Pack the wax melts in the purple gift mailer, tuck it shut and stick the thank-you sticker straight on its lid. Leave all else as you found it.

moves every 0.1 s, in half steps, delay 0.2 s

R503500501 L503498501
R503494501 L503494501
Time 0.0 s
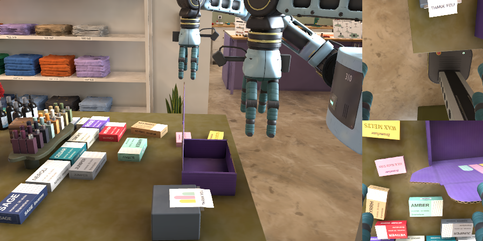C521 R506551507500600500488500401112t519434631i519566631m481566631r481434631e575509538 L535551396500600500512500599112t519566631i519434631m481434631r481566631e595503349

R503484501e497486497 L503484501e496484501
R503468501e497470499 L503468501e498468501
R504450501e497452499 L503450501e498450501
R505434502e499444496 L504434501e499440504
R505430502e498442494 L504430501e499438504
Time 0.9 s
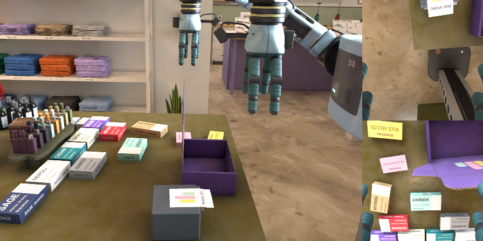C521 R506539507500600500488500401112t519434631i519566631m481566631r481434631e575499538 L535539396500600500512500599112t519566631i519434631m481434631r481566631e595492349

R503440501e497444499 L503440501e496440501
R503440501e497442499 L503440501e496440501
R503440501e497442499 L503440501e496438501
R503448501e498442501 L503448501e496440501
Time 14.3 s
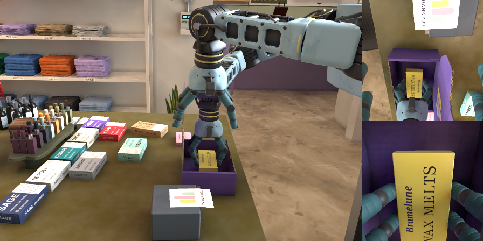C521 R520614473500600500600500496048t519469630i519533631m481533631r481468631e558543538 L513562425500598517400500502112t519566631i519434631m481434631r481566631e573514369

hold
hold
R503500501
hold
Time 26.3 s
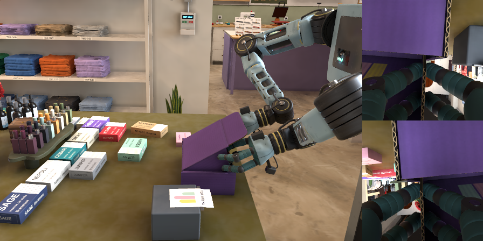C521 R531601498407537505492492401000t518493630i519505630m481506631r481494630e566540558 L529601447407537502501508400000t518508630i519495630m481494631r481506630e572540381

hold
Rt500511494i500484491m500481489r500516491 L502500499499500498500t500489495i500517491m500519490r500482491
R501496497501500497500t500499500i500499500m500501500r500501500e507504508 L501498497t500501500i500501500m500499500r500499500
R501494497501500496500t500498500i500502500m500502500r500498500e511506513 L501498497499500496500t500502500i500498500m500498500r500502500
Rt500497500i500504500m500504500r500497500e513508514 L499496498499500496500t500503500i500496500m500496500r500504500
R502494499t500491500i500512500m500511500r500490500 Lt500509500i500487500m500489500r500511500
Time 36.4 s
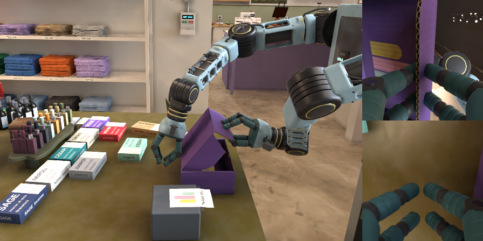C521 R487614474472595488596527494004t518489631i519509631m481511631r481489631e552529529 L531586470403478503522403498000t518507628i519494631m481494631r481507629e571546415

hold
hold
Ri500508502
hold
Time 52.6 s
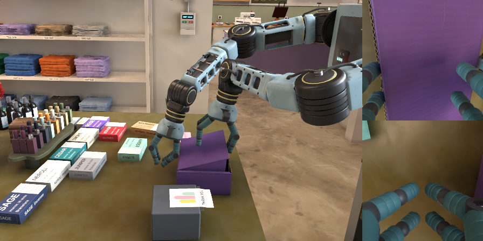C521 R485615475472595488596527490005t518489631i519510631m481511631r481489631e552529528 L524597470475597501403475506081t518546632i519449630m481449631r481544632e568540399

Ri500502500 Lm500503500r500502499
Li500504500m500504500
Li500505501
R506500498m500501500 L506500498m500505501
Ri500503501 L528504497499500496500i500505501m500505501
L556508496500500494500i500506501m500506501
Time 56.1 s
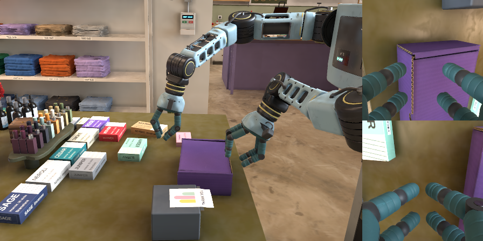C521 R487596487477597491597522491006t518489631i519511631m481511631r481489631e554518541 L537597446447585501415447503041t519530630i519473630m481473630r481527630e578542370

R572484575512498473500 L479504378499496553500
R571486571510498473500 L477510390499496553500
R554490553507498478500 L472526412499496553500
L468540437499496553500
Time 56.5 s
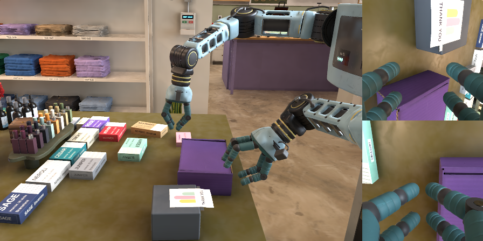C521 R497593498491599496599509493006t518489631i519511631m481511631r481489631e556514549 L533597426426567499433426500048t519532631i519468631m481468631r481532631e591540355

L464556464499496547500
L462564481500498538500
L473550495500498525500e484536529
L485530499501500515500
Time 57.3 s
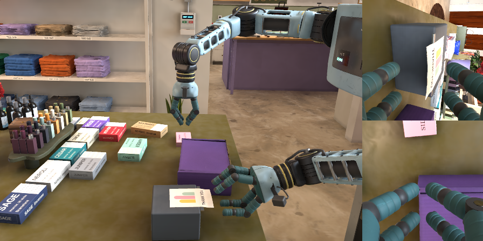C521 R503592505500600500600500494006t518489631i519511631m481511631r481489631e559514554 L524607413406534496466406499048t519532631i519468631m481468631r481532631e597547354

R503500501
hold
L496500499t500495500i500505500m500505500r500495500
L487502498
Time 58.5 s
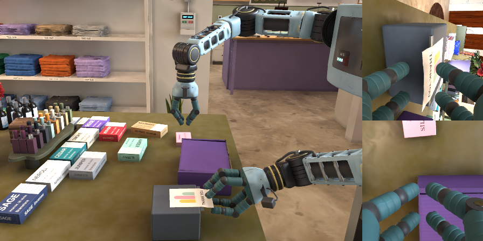C521 R504592505500600500600500494006t518489631i519511631m481511631r481489631e559514554 L518608413406534497466406499026t519521631i519479631m481479631r481521631e595548355

L494498500t500495500i500505500m500504500r500495500
Lt500495500i500505500m500504500r500495500
Lt500495500i500505500m500504500r500495500
L500500500t500495500i500505500m500504500r500495500
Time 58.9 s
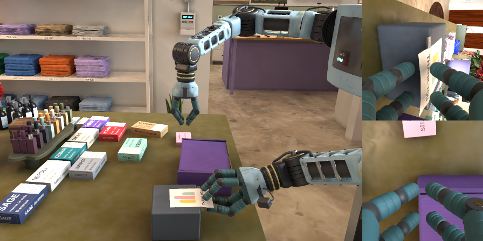C521 R504592505500600500600500494006t518489631i519511631m481511631r481489631e559514554 L516608413406534497466406499014t519514631i519485631m481483631r481516631e595547356

L500500500t500495500i500505500m500504500r500495500
Lt500495500i500505500m500504500r500495500
Lt500495500i500505500m500504500r500495500
Lt500501500i500505500m500504500r500495500
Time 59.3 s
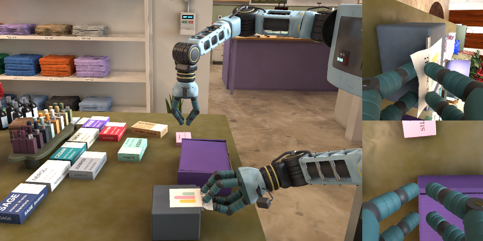C521 R504592505500600500600500494006t518489631i519511631m481511631r481489631e559514554 L516608413406534497466406499001t519508631i519491631m481488631r481509631e595547356

Li500500499m500504501
Lt500501499i500499499m500502500r500500499
Lt500488495i500514493m500512494r500486493
L499494498t500480490i500527485m500524485r500474484
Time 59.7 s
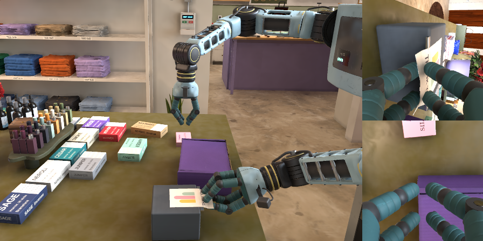C521 R504592505500600500600500494006t518489631i519511631m481511631r481489631e559514554 L516608413406534497466406499001t519509631i519492631m481491632r481507632e595547356

L497482499t500475486i500534477m500532477r500466475
L496474499t500477486i500532478m500529479
L494468500m500528480r500468476
L489462499500500500500
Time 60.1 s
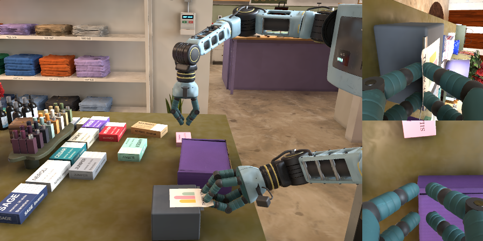C521 R504592505500600500600500494006t518489631i519511631m481511631r481489631e559514554 L516607413406534497466406499000t519505630i519495630m481495629r481505630e595547356

L487462500
L487454500
L489442499
L487426500
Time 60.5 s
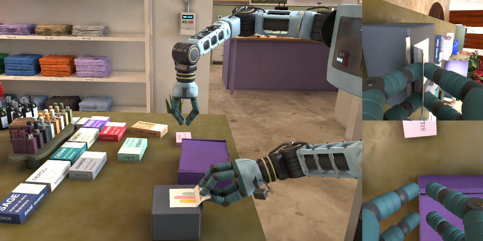C521 R503592505500600500600500494006t518489631i519511631m481511631r481489631e559514554 L513601413406534497466406499000t519505630i519495630m481495629r481505630e594544354

L485410505
L489410523500502500500e484462495
L500428549499502498500
L511454581501504496500i500532476m500528481
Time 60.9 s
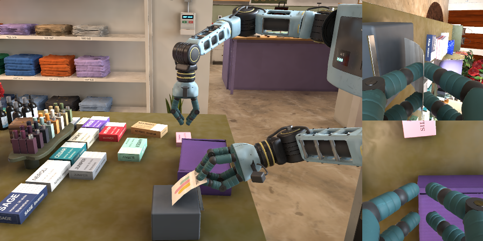C521 R504592505500600500600500494006t518489631i519511631m481511631r481489631e559514554 L511591413406534497466406499000t519505630i519495630m481495629r481505630e594541352

L522476607500504494500
L530490623499506492500
L534498630499506492500
L535502634499508492500
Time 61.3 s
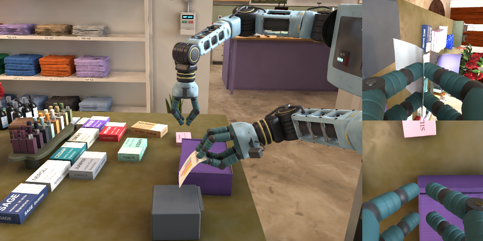C521 R504592505500600500600500494006t518489631i519511631m481511631r481489631e559514554 L512583425407536499464407500000t519505630i519495630m481495629r481505630e589539356

L535502634501508491500e445528597
L535502634501508491500
L535502634501506489500
L535502634499506490500m500527482r500468477
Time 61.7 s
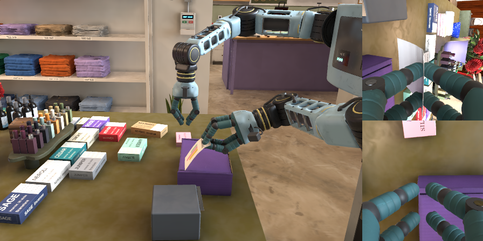C521 R504592505500600500600500494006t518489631i519511631m481511631r481489631e559514554 L517584445409541502459409501000t519505630i519495630m481495629r481505630e580544368

L535502634499506492500
L530500612500506494500
L521498573
L512498536501504497500
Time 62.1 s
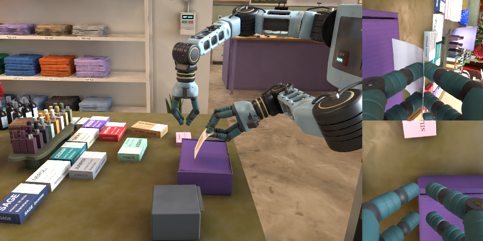C521 R504592505500600500600500494006t518489631i519511631m481511631r481489631e559514554 L522585468411546505454411503000t519505630i519495630m481495629r481505630e573549390

hold
hold
hold
hold
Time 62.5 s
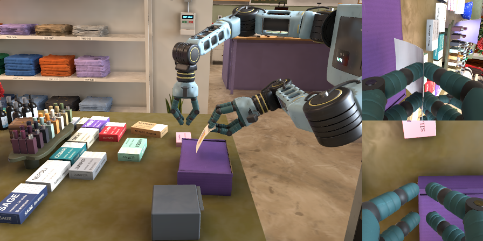C521 R504592505500600500600500494006t518489631i519511631m481511631r481489631e559514554 L524584473412547506453412503000t519505630i519495630m481495629r481505630e573549394

R503500497 L495512498502498499500
R506500492 L488524496506496498500
R507502485501500502500e494492487 L485536494505496496500
R511504477e493492486 L490540495505498490500
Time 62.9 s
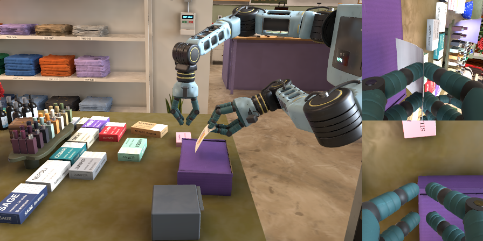C521 R504592505500600499600500494006t518489631i519511631m481511631r481489631e559514554 L523585473412547506453412503000t519505630i519495630m481495629r481505630e573549393

R514506468e492498484 L502540495501500485500t500477486m500526483
R520510459501500502500e492502482 L514538497500500481500
R523512450 L520538497500500475500
R527516442501500502500 L523540499498500469500
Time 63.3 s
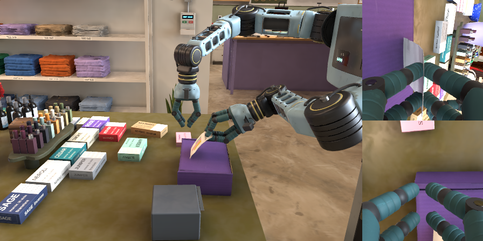C521 R505593502499600500600501494006t518489631i519511631m481511631r481489631e558513552 L522591472414551506449414501000t519505630i519495630m481495629r481505630e574551394

R530518433501500504500 L520540497498500463500
R530520428 L516538497498500463500
R525514443 L511528496498500471500
Li500533475
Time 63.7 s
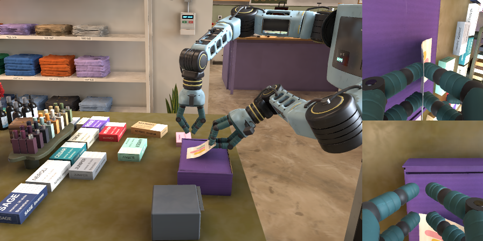C521 R508596493498600500600502494006t518489631i519511631m481511631r481489631e556514548 L525598472424564505436423501000t519505630i519495630m481495629r481505630e574552394

hold
hold
hold
hold
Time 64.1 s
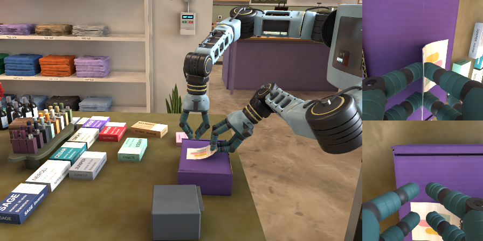C521 R511597487497600501600503494006t518489631i519511631m481511631r481489631e555515545 L526601472430572505428430502000t519505630i519495630m481495629r481505630e575553394

R500508477
R499518454 Lm500525484
R498526433
R499528429e483520432
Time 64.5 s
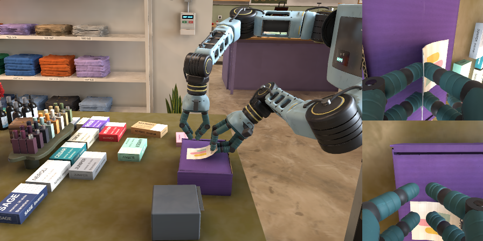C521 R510598485498600500600502494006t518489631i519511631m481511631r481489631e554516543 L526601472431572505428430502000t519505630i519495630m481495629r481505630e575553394

R500528445
R501528466
R502528487499502503500
R501528496 L503500501
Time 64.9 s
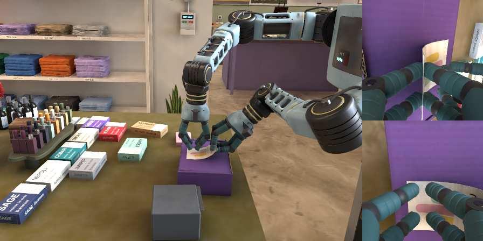C521 R510602476498600501600502494006t518489631i519511631m481511631r481489631e552518535 L526601472431572505428430502000t519505630i519495630m481495630r481505630e575553394

R502520499
hold
R502514499500500500500
Ri500501500
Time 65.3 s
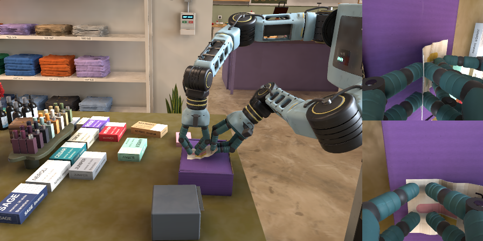C521 R510605475497600500600503493006t518489631i519510631m481511631r481489631e552520533 L526601472430572505428430502000t519505630i519495630m481495630r481505630e575552394

hold
Rm500499500
Lt500482490i500527482m500519490r500475484
Lt500494497i500510495m500507497r500491496
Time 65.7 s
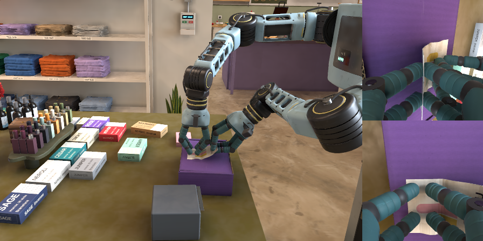C521 R510605475497600500600503493006t519489631i519511631m481511631r481489631e552520533 L526601472430572505428430502000t519505630i519495630m481495630r481505630e575552394

Rr500499501 Lt500501500i500499500m500499500r500501500
Ri500501501 Lt500503500i500497500m500497500r500503500
Lt500505500i500495500m500495500r500505500
Rm500499501 Lt500509500i500490500m500491500r500509499
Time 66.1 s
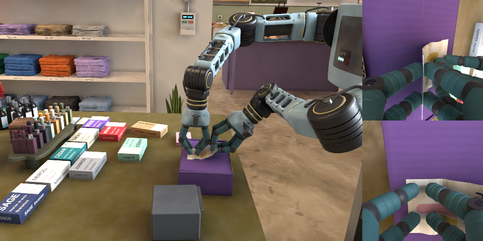C521 R510605475497600500600503493006t519489631i519511631m481511631r481490631e552520533 L526601472430572505428430502000t519507631i519494630m481493630r481507631e575553394

Lt500507500i500489500r500508500
Rt500500501i500502501 Li500490500m500496500
Rr500498501 Lt500503501i500493500m500499501r500504501
R502512499 L503496497r500504501
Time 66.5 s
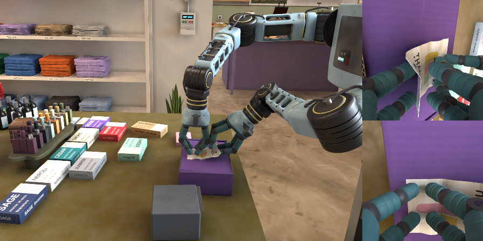C521 R510605475497600500600503493005t519489631i519511631m481511631r481489631e552520533 L526601472430572505428430502014t519514630i519484631m481485630r481513630e575553394

L505492496r500505501
Rm500498500 L508492497t499503501i500499500
Rt500499500 L511492496r500505502
L516492497i500500501
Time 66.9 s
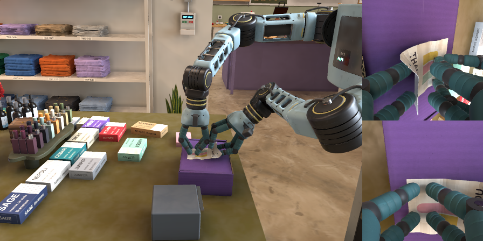C521 R510605475497600500600503493005t519490631i519511631m481512632r481489631e552520533 L526601472430572505428430502018t519515631i519481631m481484631r481514630e575553394

Rr500498500 L518492496r500505502
L521494495i500501500
Rm500498499 L521494495t501500500
Rt500498501 L523494494t501499500
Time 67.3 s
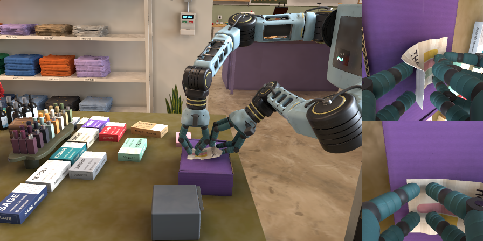C521 R510605475498600500600502493005t519490631i519511631m481511631r481489631e552520533 L528600472430571505429430502019t518517631i519483632m481484631r481517632e575552394

L523494494r500500499
Rm500501500 L520496495r500497499
Rr500500501
Rt500497501i500501501m500502501 Li500501500
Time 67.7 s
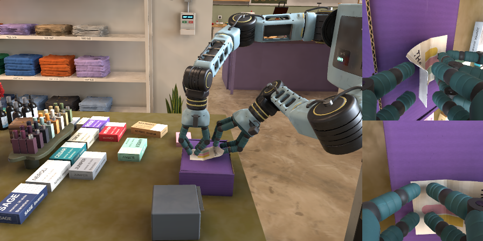C521 R510605475497600500600503493005t518490631i519511631m481509630r481488631e552520533 L531599471430571505428430502017t519517631i519483631m481484631r481518632e575553393

Li500501500
hold
Rt500497501
Rm500502501
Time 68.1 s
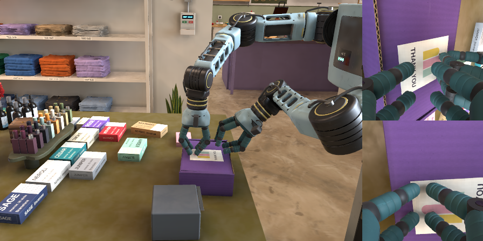C521 R510605475497600500600503493006t518490631i519511631m481510631r481489631e552520533 L532599471430572505428430502017t519517631i519484631m481484631r481517631e575553393

hold
Rt501497502r500501500 L498500501
Rm500503501
Ri500500501
Rt500496501
R501512504
hold
Rt500496501m500503501
